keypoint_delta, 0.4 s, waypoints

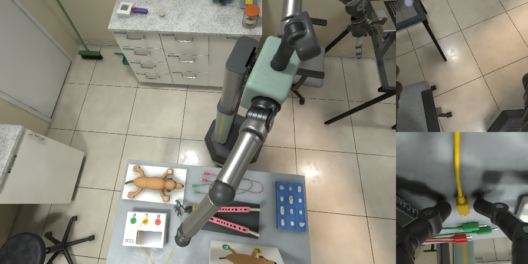R -82 1245 -34, 15 85 51, -96 -1 29, 23, tips 0 -21 145, 23 102 129, 0 20 147, -23 102 129. L 820 871 769, 62 73 -29, -53 11 -84, 126, tips 0 76 145, 23 -74 147, 0 -74 147, -23 -74 147. Base. Camera 1263, -4 94 33, 100 4 0

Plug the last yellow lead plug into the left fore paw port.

R500503501493500502506500498t500503500i500500500m500496500r500500500 L500500500 B500500500
